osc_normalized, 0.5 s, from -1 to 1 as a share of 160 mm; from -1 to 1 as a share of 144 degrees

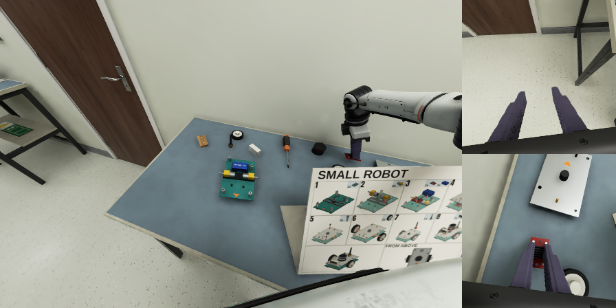R 489 -621 905, -20 -39 -90, -89 46 -1, 17. L 425 623 968, 46 -10 -88, -34 -94 -8, 48. Base. Camera 149 -16 1370, 68 -14 -72, -20 -98 0

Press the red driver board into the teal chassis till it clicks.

[-0.208, 0.389, 0.680, 0.048, 0.025, 0.097, 1.00, 0.000, 0.000, 0.000, 0.000, 0.000, 0.000, 0.25, 0.000, 0.000, 0.000]
